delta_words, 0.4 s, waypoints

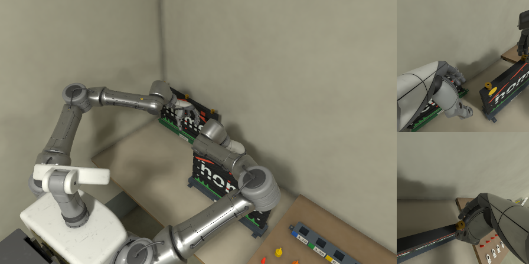R 193 940 832, 0 100 0, 100 0 7, 28, tips 15 29 134, 26 73 135, 7 72 135, -11 45 68. L -8 891 1013, 15 97 -21, -81 0 -59, 68, tips 12 -9 134, 26 -93 136, 7 -93 136, -11 -44 71. Base. Camera 1270, 3 68 74, 100 -4 0

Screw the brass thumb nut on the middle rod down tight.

R right 0 ccw 48t500500500i500500500m500500500r500498502 L right 1 near 1 tipaway 0 open 1t499500500i500500500m500500500r500500500 B500500500
